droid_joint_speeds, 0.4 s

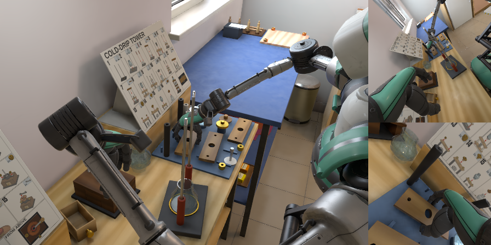R joints 85 58 -107 98 43 -42 57, 550 -258 807, 1 -8 -100, 99 14 0, 59, tips 15 10 124, 24 83 125, 6 84 125, -10 40 66, -21 39 60. L joints 71 59 -37 87 106 -98 -50, 490 298 1100, 0 0 -100, -21 98 0, 66, tips 15 -6 124, 24 -86 125, 6 -87 126, -10 -40 66, -21 -39 60. Torso joints 268. Base. Camera 186 704 1565, 31 -78 -55, -92 -40 4

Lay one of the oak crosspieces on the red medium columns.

[0.00, 0.00, 0.00, 0.00, 0.00, 0.00, 0.00, 0.58, 0.003, 0.024, -0.002, -0.002, -0.012, 0.000, 0.000, -0.013, -0.002, 0.000, 0.000, -0.006, -0.001, 0.000, -0.003, 0.00, 0.00, 0.00, 0.00, 0.00, 0.00, 0.00, 0.32, 0.000, 0.000, 0.000, 0.000, 0.000, 0.000, 0.000, 0.000, 0.000, 0.000, 0.000, 0.000, 0.000, 0.000, 0.000, 0.000, 0.000, 0.000, 0.000]
